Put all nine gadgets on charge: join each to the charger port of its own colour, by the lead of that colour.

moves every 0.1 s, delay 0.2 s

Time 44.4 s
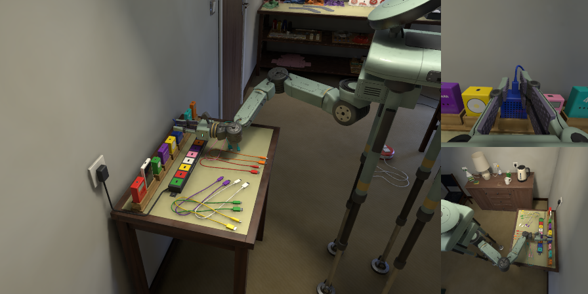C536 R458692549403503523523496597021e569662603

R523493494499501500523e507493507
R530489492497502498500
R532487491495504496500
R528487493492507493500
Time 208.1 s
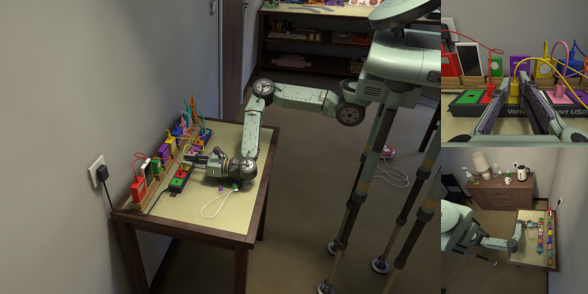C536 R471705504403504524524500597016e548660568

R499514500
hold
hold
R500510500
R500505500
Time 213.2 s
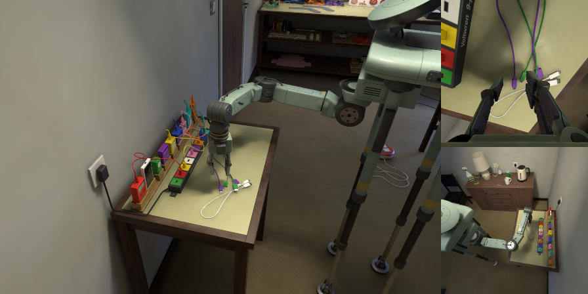C536 R504703489500600496599500516044e549657568

hold
hold
R497508508500500500476
R494516514
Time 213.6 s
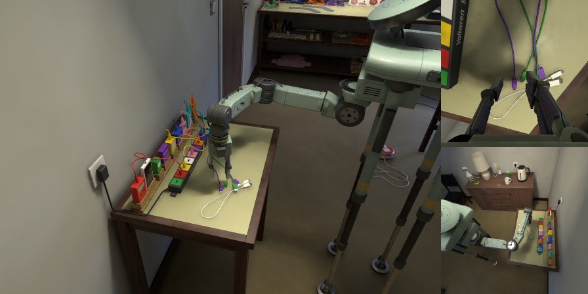C536 R504704488501600496599500516044e548658568

R494521512
R497520507
R499516503
R500510500
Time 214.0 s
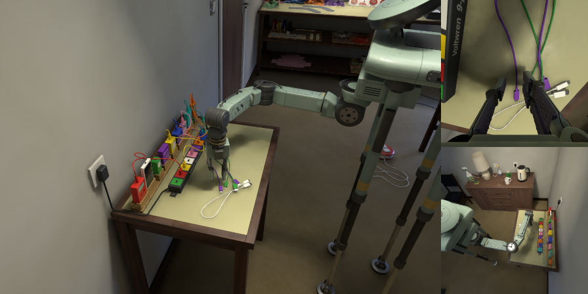C536 R502711493501600496599500516028e549661571

R502505497
R503502494e499497497
R504500493
R504500492500501500500
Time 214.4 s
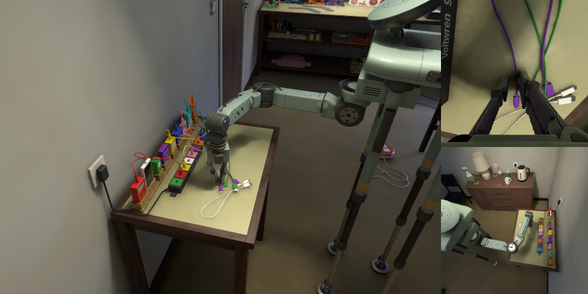C536 R502715492501600496599500516020e549664571

R503500490
R502500488
R502501487
R502501488
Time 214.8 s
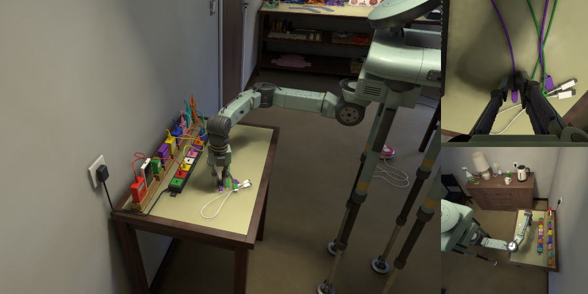C536 R504715488501600496599500515020e549663569

R501502493
R500502498
hold
R500502499500500500480
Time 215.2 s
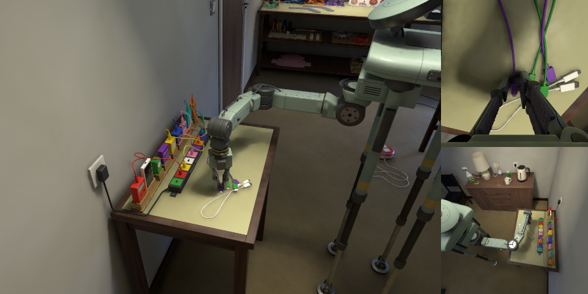C536 R505716485501600496599500515020e548664565

hold
hold
hold
hold
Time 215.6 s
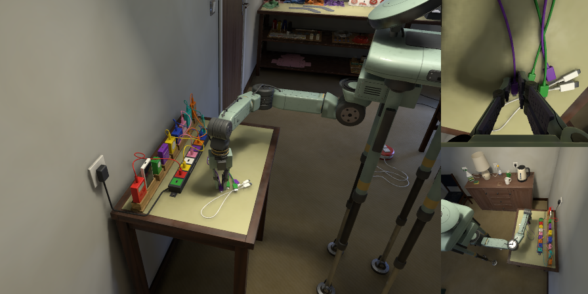C536 R505716484501600496599500515014e547664565

hold
hold
hold
R500489501500499501500
R500474502502498502500
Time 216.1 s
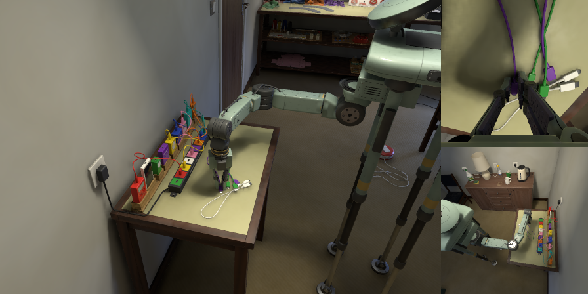C536 R505716484501600496599500515012e547664565

R503461507506495505500e502472500
R506455513509492508500e504464502
R510456522511491509500e508463509
R513461528512490509500e514459517
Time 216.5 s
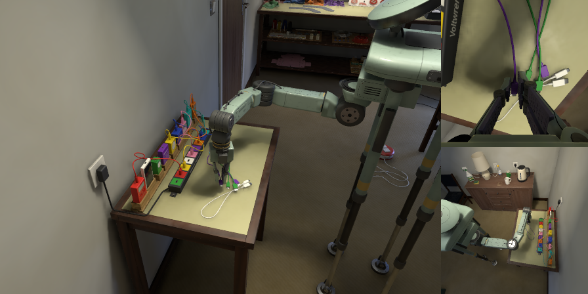C536 R505706486497600500598503519012e548657565

R515467532512490510500e519456521
R515470534512490510500e521462522
R515472534512490510500e521471522
R515473533512490509500e521476521
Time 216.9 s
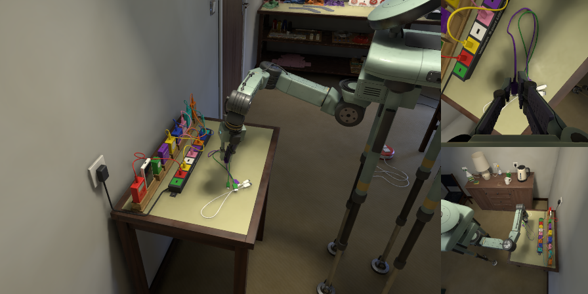C536 R510688497480597515593514534012e554639572

R514474531512490509500e519484521
R514474530512491510500e519488521
R514474531512491510500e523485522
R514475530512490510500
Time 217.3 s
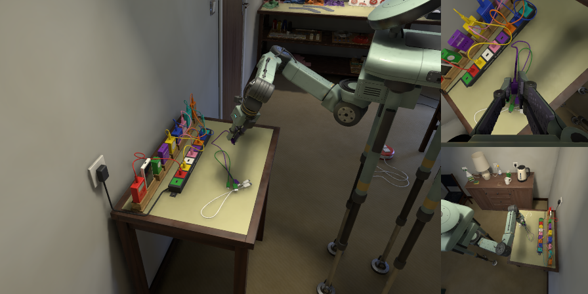C536 R517676512462589526583521552012e563629583

R513474530513490510500
R513474530512491510500
R514474530512490510500
R514473530512490510500
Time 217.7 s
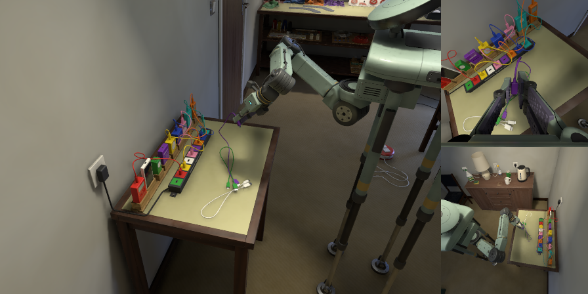C536 R522664525443575534570523568012e574622593

R513470529512490510500
R512468527512491510500e538499525
R511464525512491511500e539501524
R509461521512490511500e537506522
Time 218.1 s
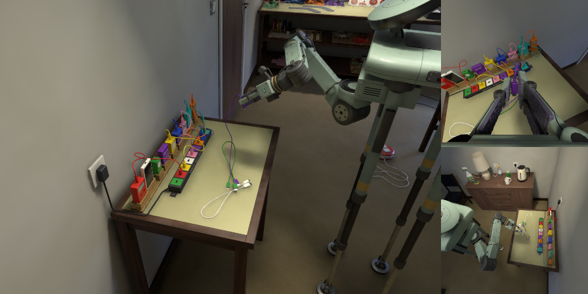C536 R528652539427559535555520581012e589621606

R507457518512490511500e533508519
R506454514512490511500e529509516
R505450509512490510500e525508513
R503447506512490510500
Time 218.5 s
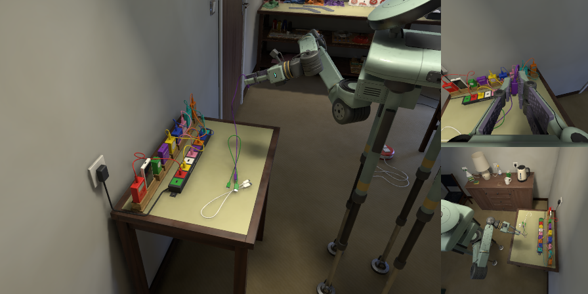C536 R532634548414540532539512591012e605623616

R501445503509493508500
R500446501505496505500
R500446499502498503500
R500450499
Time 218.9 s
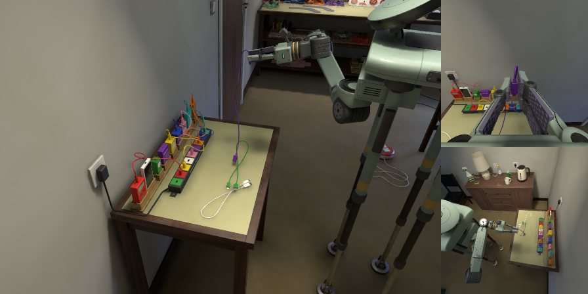C536 R534612552406523525526501597012e613625620

R499457500
R499464500
R500474499
R500481499
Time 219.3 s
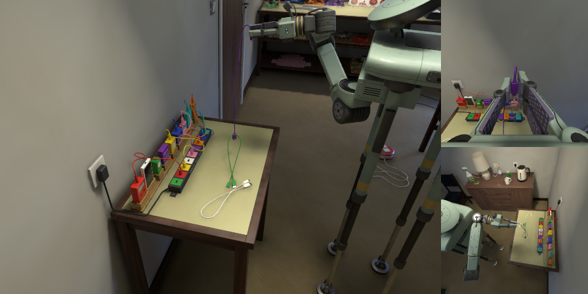C536 R534589551405521523524500597012e612617615

R500490500
hold
hold
hold
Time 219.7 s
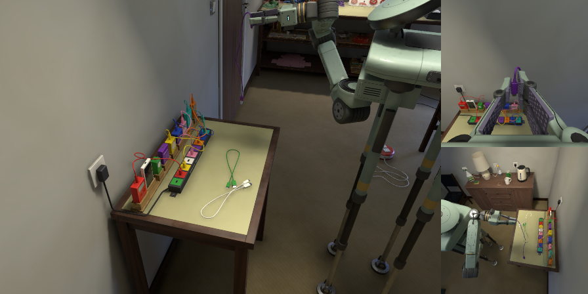C536 R534581551405520523524500597012e612613612

hold
hold
hold
hold
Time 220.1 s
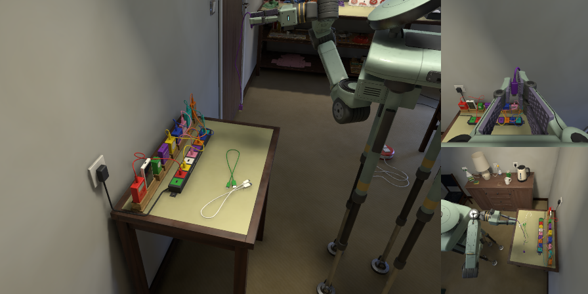C536 R534581551405520523524500597012e612613613

hold
hold
hold
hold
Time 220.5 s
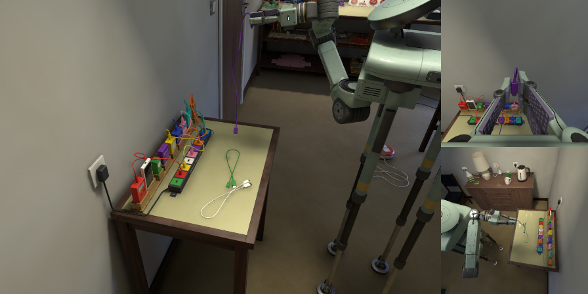C536 R534581551405520523524500597012e612613613

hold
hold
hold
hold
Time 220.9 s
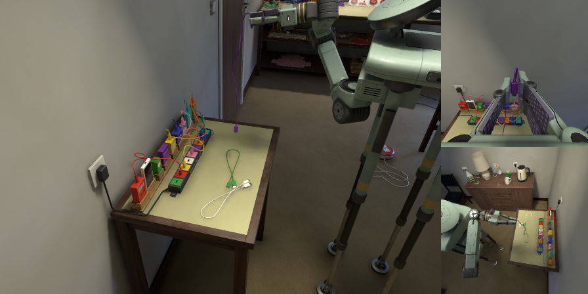C536 R534581551405520523524500597012e612613613

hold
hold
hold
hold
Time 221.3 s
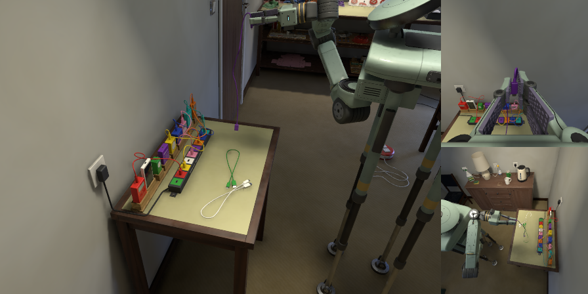C536 R534581551405520523524500597012e612613613

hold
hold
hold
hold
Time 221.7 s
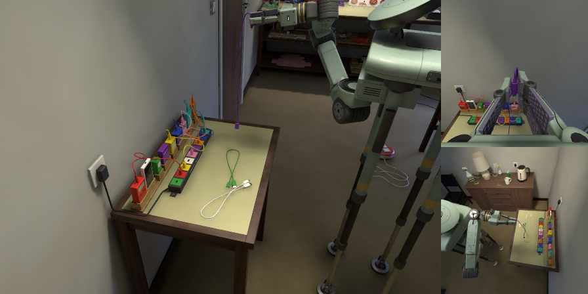C536 R534581551405520523524500597012e612613613

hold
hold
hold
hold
